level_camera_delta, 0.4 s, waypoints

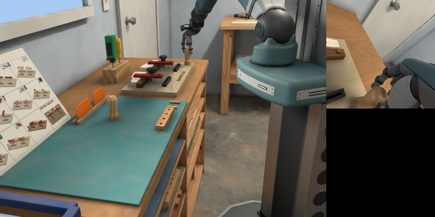R 120 380 1681, -1 100 4, -28 -4 96, 9, tips 3 31 125, 28 66 126, 6 44 70. Base. Camera 1284, -1 39 92, 100 3 0

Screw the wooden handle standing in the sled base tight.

R500500500500500500491t517515494i488487495m500500500
